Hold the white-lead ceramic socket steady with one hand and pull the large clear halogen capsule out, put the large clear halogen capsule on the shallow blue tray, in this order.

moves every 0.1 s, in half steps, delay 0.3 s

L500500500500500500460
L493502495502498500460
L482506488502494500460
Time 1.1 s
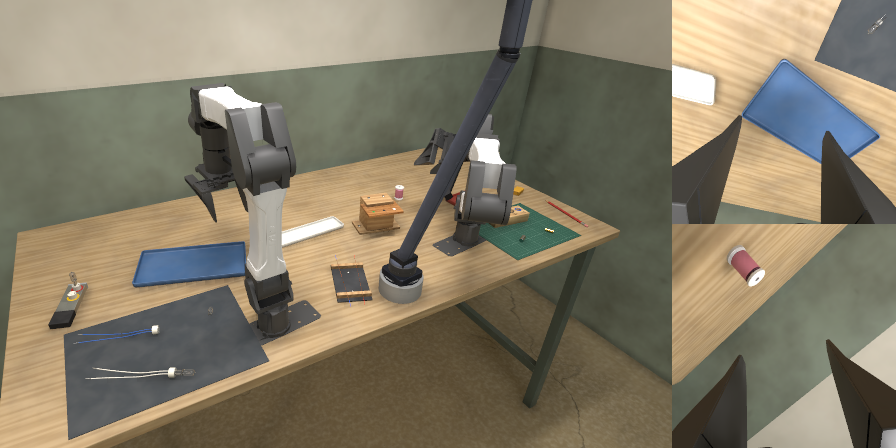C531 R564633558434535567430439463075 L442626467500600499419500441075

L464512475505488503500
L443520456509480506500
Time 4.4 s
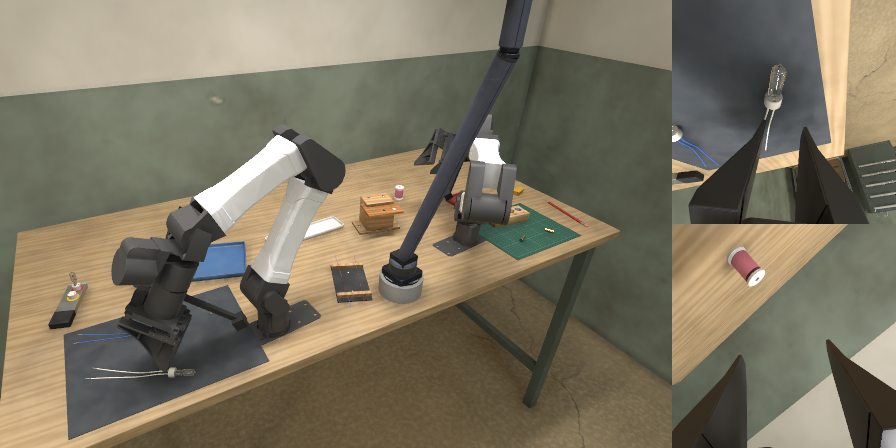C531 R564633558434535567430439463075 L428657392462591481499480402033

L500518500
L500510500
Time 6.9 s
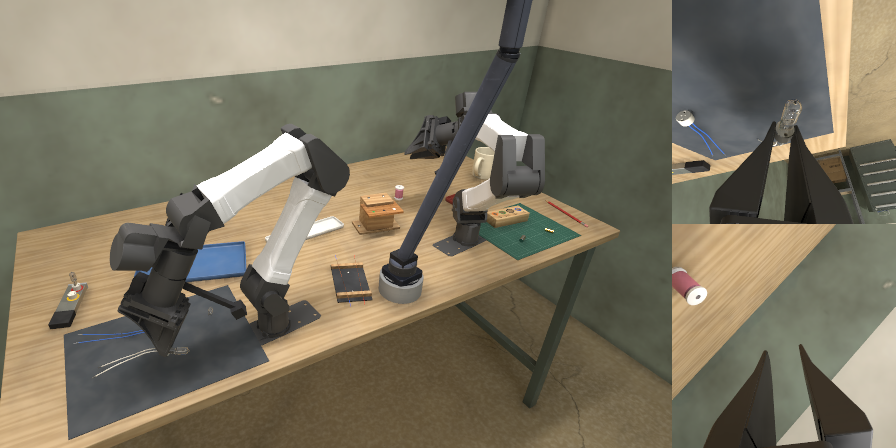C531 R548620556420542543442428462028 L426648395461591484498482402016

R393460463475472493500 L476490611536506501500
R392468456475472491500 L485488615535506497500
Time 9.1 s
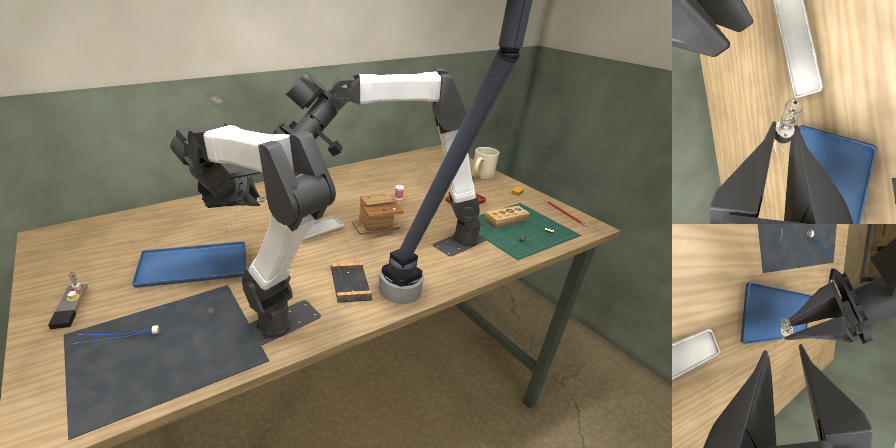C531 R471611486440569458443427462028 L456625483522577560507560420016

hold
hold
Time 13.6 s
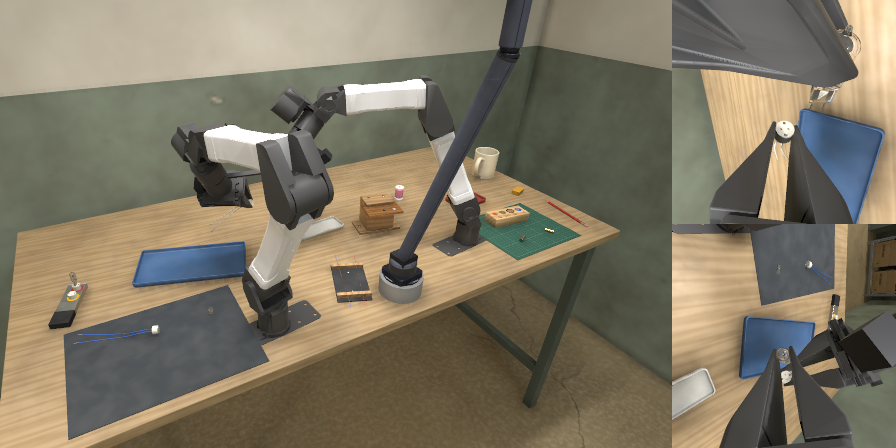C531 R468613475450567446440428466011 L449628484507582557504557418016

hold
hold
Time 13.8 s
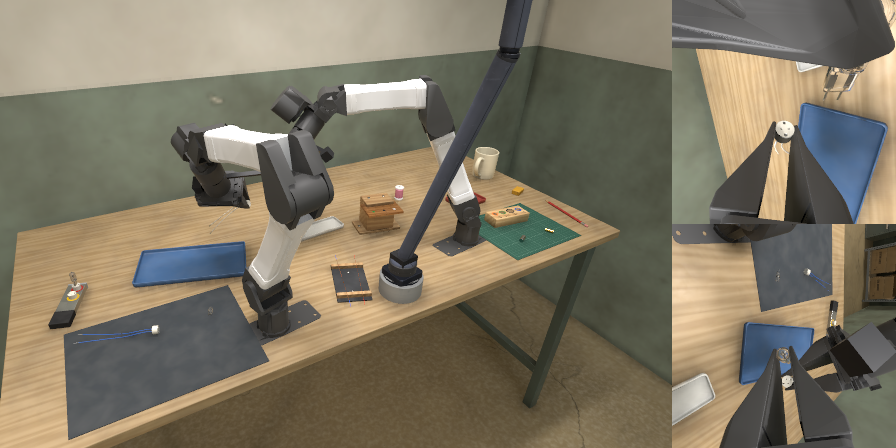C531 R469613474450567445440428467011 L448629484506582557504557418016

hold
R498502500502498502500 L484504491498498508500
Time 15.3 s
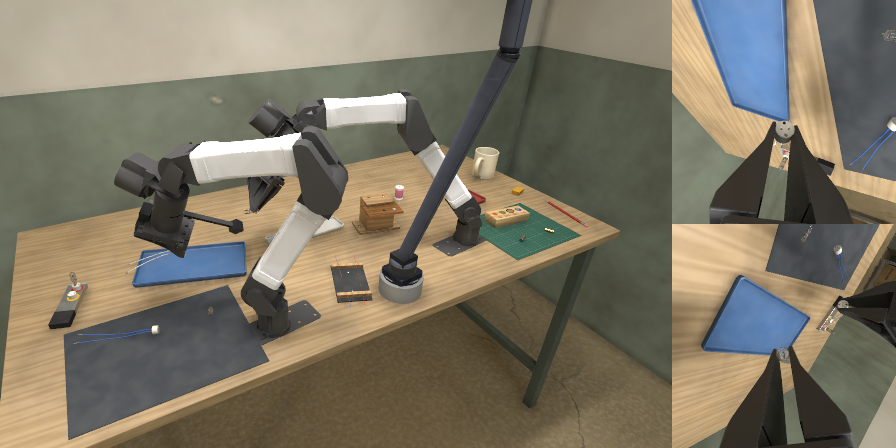C531 R453628476442573464471440426011 L419639442463589528494528404016

R464536507534484515500 L513512372464496505500
R464536507534484515500 L523510374463496501500
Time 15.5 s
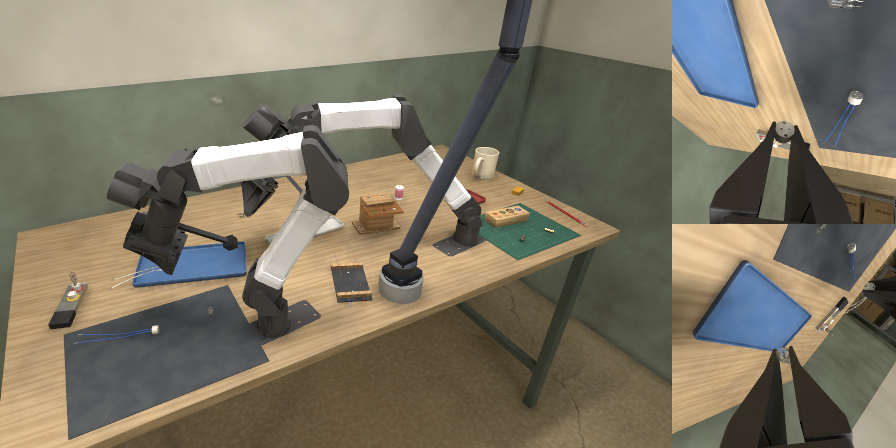C531 R449632476439573470479449416011 L418641427459590515495514401016

R466534508534482515500 L534510378464496497500
R464532507534482513500 L541514388467496493500
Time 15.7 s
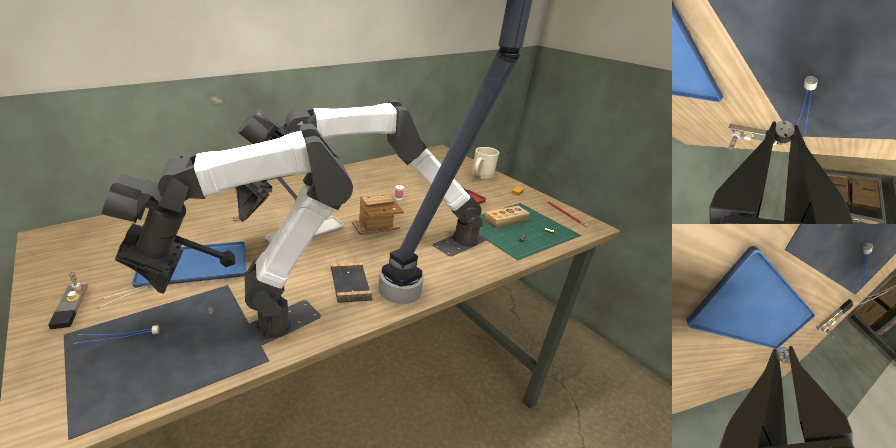C531 R445635477437573475486458410011 L419643415457590503496502400016

R466532508535484511500 L538530412473496493500
R468532508535484511500 L528548438481498494500
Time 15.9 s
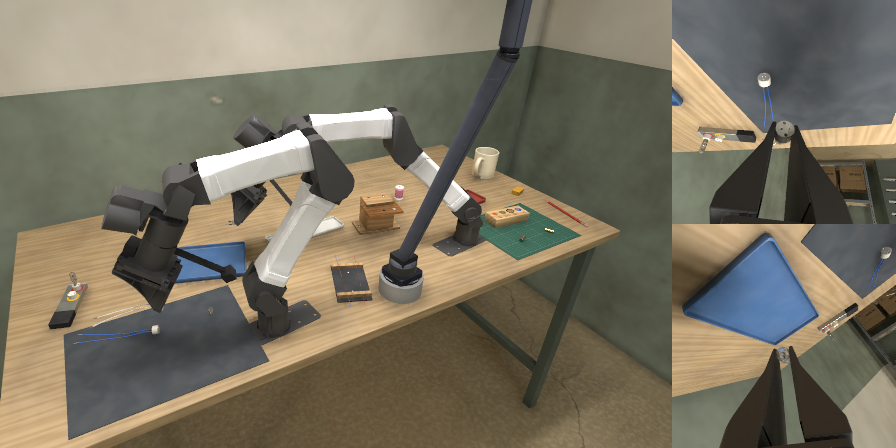C531 R443638478435573478492465407011 L422643406458591495498493400016

R470534508535484511500 L519570465
R470534506533486511500 L509582485496500499500
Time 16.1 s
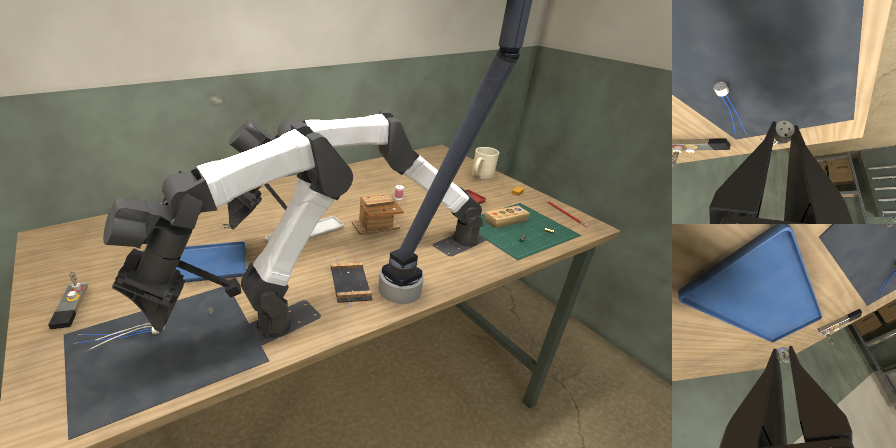C531 R439640478434573483498475403011 L426646397461591486499484401016

R471538504525490507500 L503576495
R473540503517492505500 L500560500
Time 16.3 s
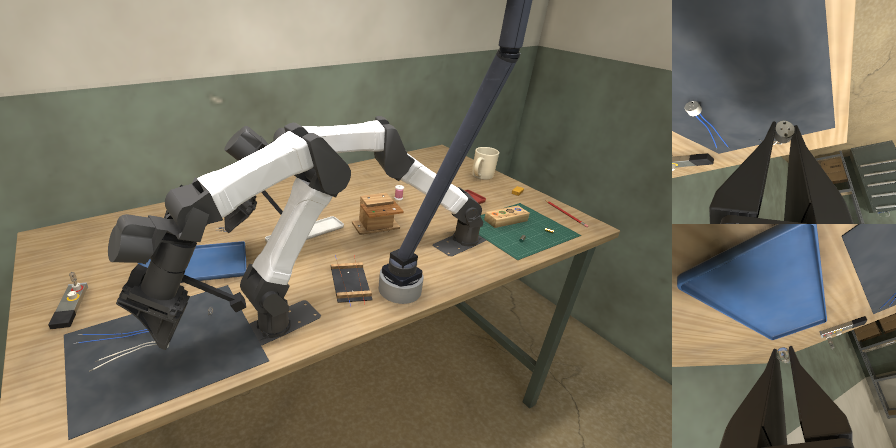C531 R436643479432572488504486401011 L428652393462591482499480402016

R480536500510496502500 L498538500
R488528500 L500522500
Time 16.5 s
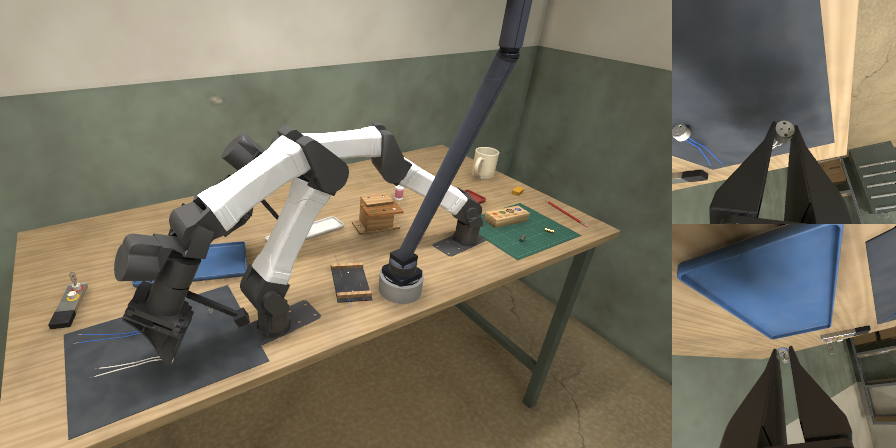C531 R434647479430571492508496400011 L428659393462591482499480402016

R494516499
hold
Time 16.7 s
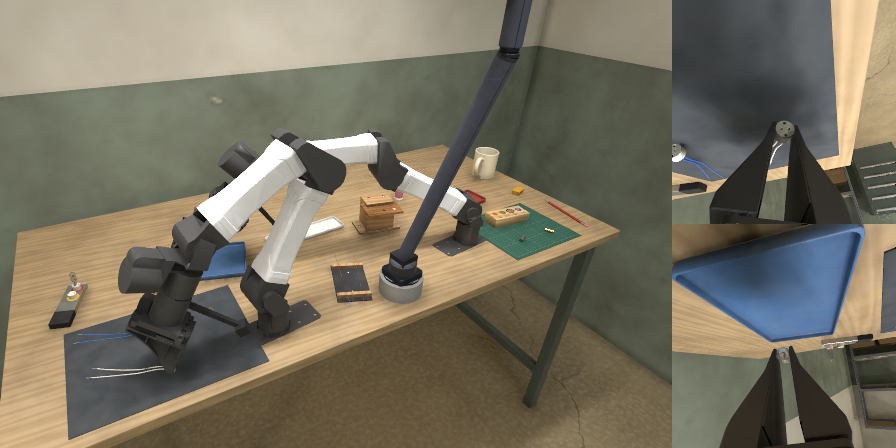C531 R432651479430571493509499400011 L428664393462591482499480402016

L500502498
hold
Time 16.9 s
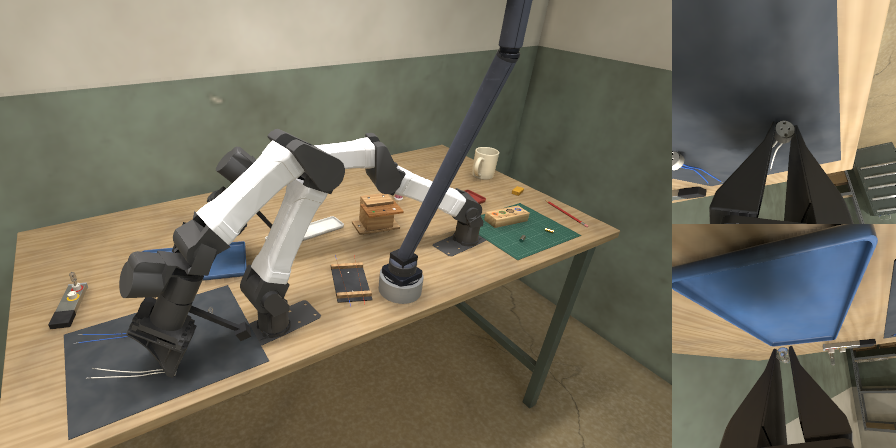C531 R431652479430571493509500400011 L428665393462591482499480402016

R498504500
R498510500500500500500
R500514500498500500500
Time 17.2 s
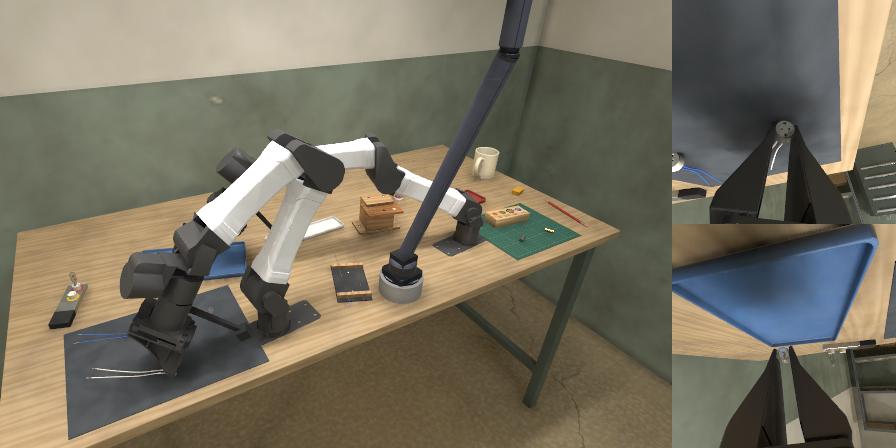C531 R431652479430571493509500400011 L428665393462591482499480402016

R500528498496500497500
R501534496495500497500
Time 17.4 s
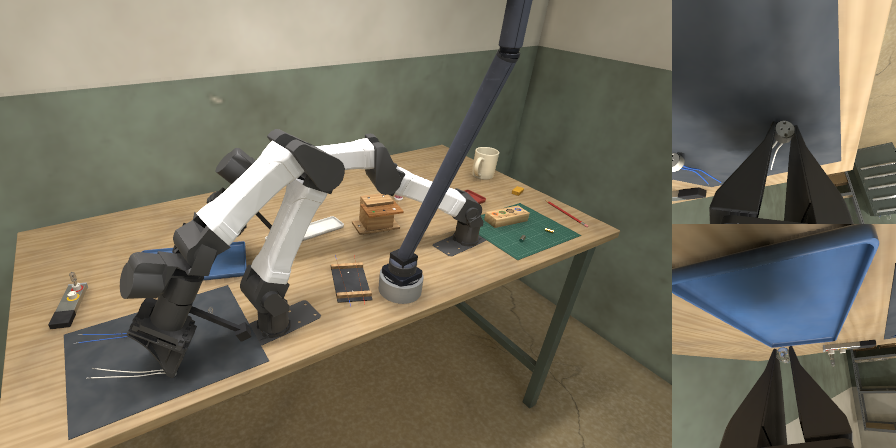C531 R431653479430571493509499400011 L428665393462591482499480402016

R498538498493500496500
R502542500493500496500
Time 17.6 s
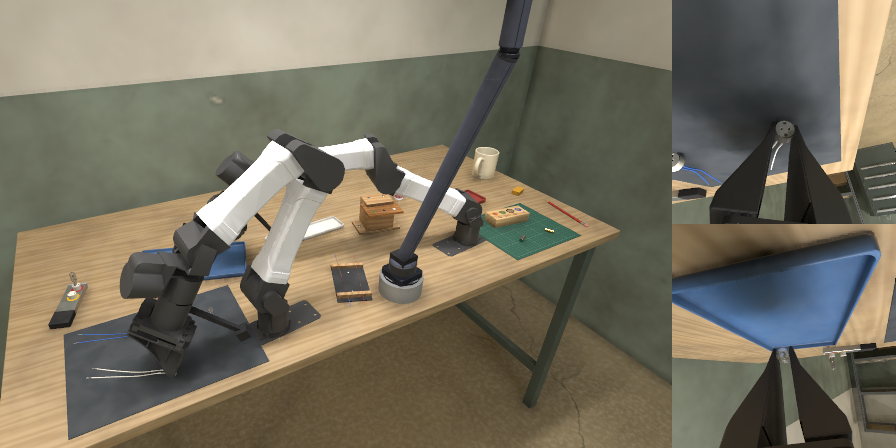C531 R431656480431572493509499400011 L428665393462591482499480402016

R500534500494500499500
R500528500496500499500
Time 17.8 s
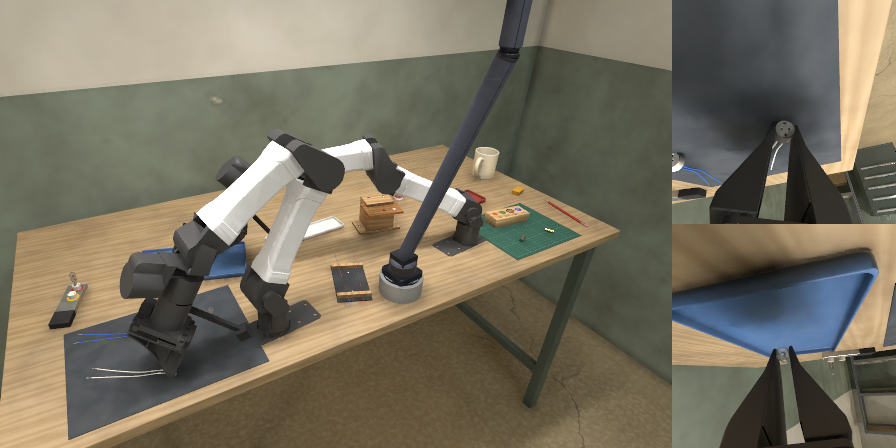C531 R431659479431572491509496400011 L428665393462591482499480402016

R500516500
R498508500
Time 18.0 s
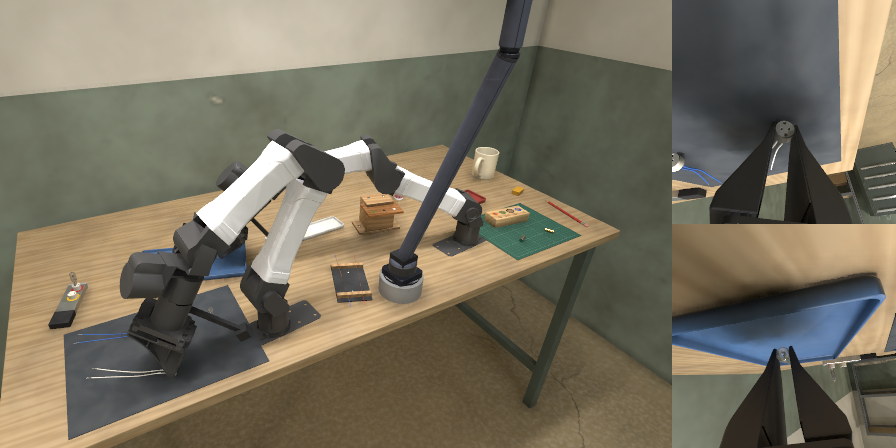C531 R431663479432573490509494401011 L428665393462591482499480402016

R500508500
hold
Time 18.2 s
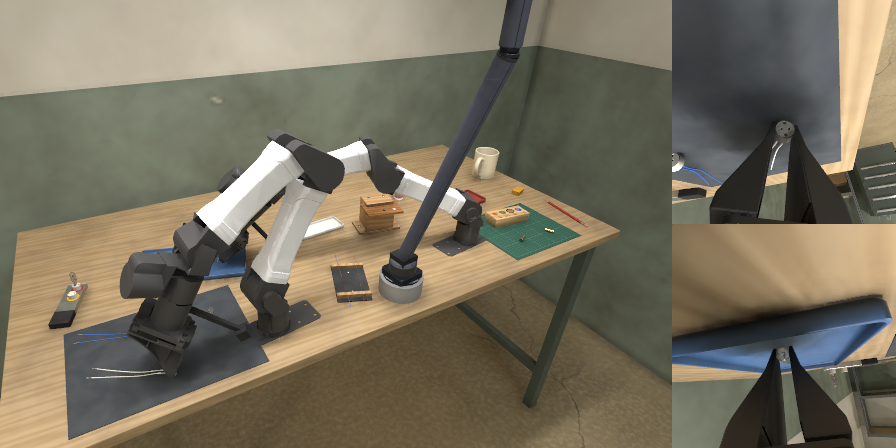C531 R431664479432572489509494401011 L428665393462591482499480402016

R502506500
hold
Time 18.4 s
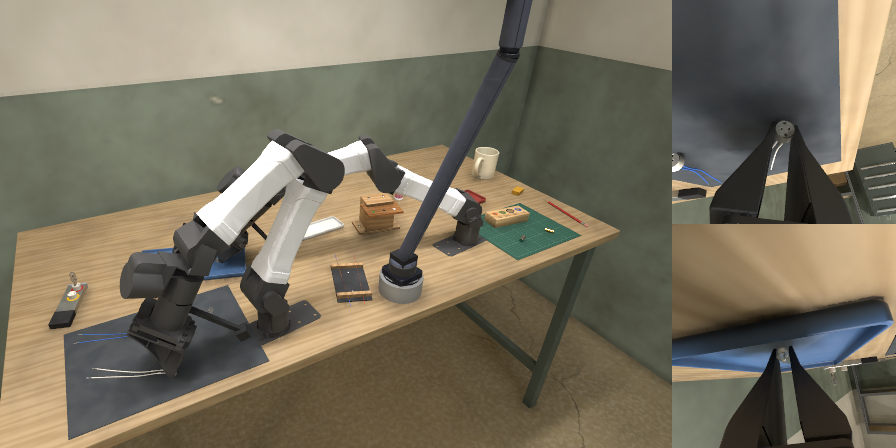C531 R431664479431572489509494401011 L428665393462591482499480402016

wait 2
R504506501498500498509 L498500500498500500510
L498500500498500500509
R504506499
R506506499501500496500 L501502504
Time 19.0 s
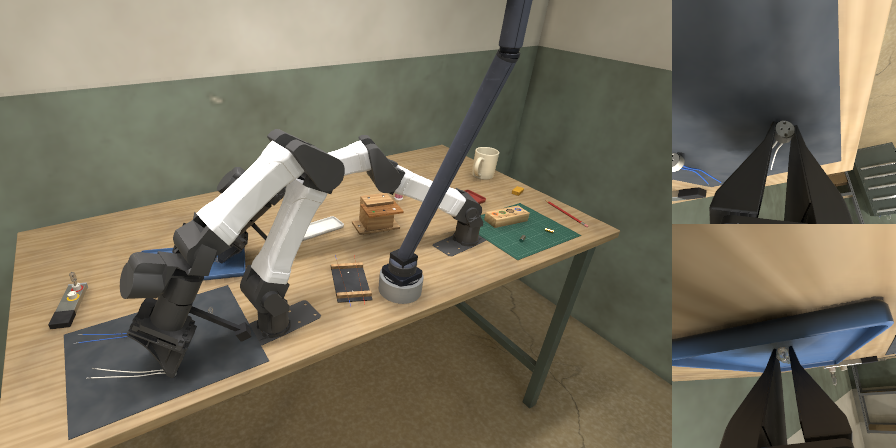C531 R431664479431572489509493401013 L428664392462590480499478402024

hold
R504496501 L499496504
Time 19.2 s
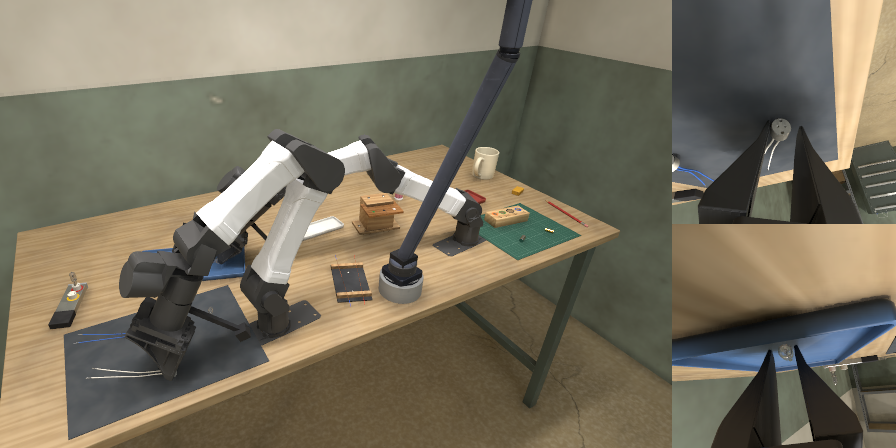C531 R430664479431571489509493401020 L428664392462590480499478402025

R504486501500500498540 L498488502
R510470502500500498540 L496472499
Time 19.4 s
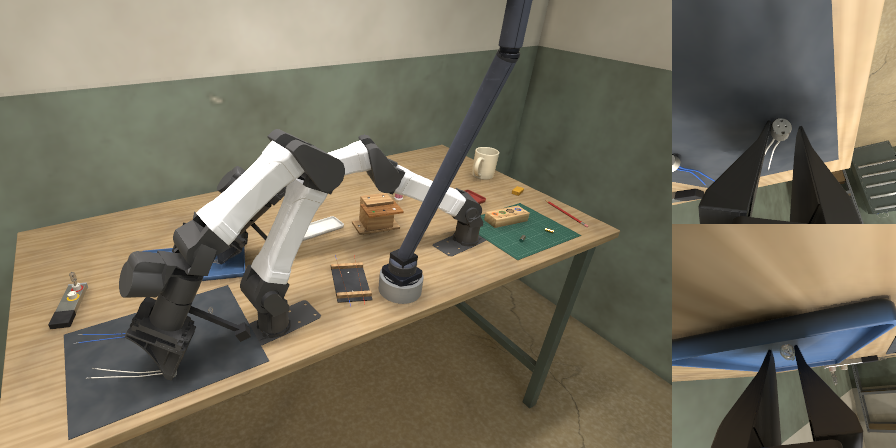C531 R431664479431572489509493401020 L428664392462590480499478402025

R522456504500500498540 L496456499502500500540
R537436507500500500531 L498438500502500500540
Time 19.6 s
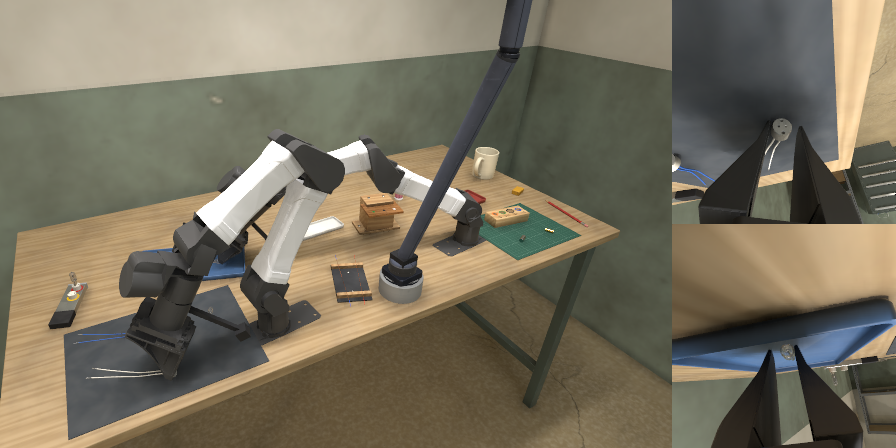C531 R431663479432572489509494401020 L428664392463591480499478402025

R551428510 L500428500500500500539
R565426513 L502422502
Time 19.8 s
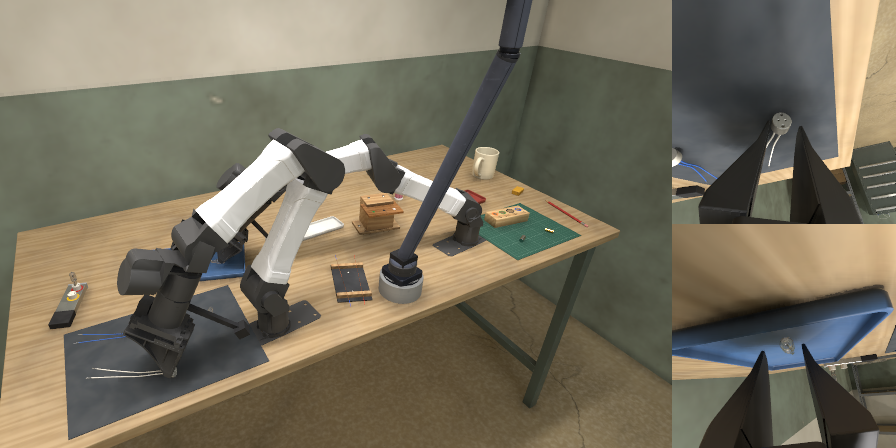C531 R432661479432573489509494401055 L427661392462591481499479402026

R569432512 L503426505
R557446511 L505444505
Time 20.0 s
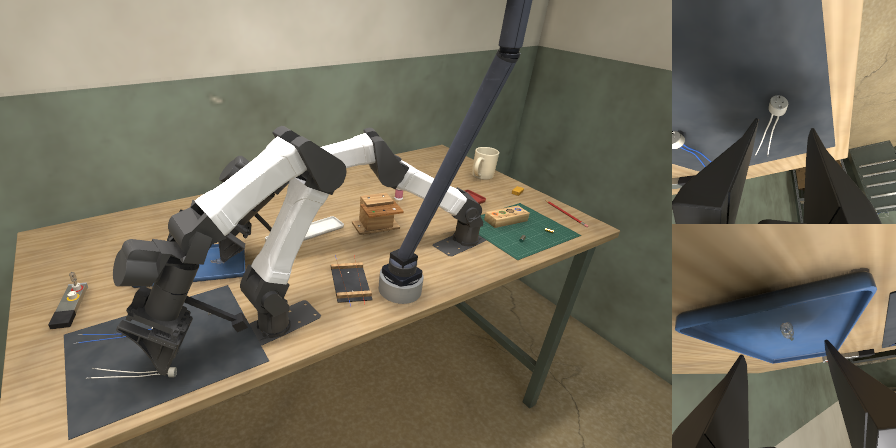C531 R437653480432573489509493401075 L427653392462591481499479402074

R537464507 L505462503
R520482502 L504480501
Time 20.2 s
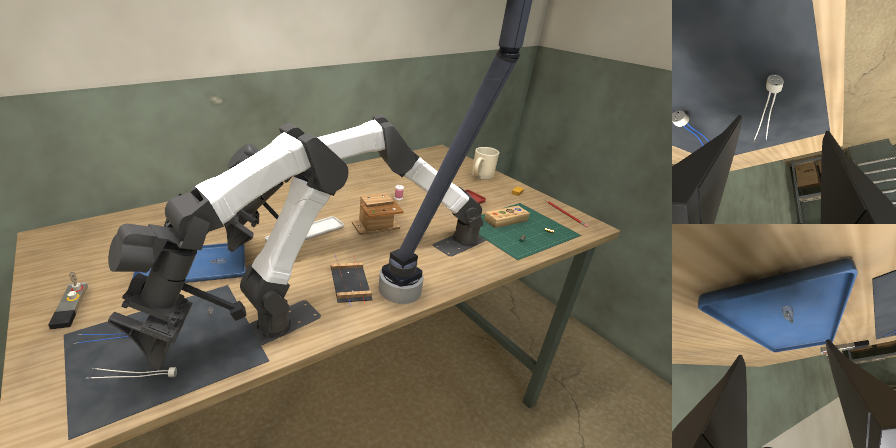C531 R442648481432573489509494401075 L427648392462591481499479402075

hold
hold
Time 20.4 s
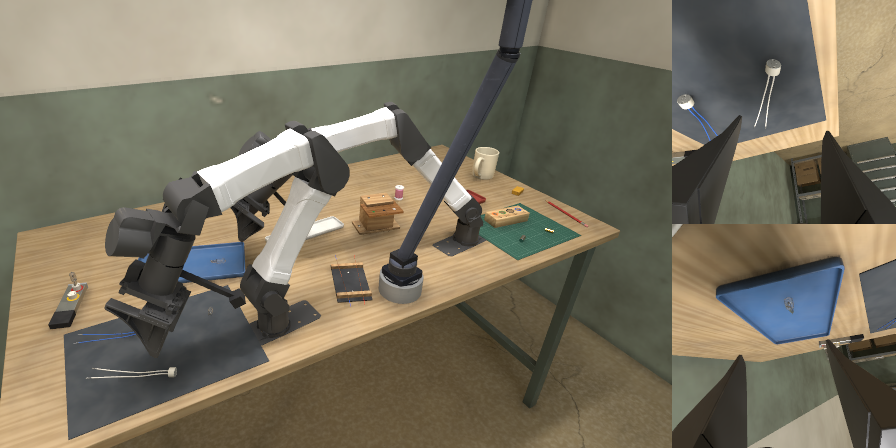C531 R447643482432573489510494401075 L428643393462591481499479402075

hold
hold
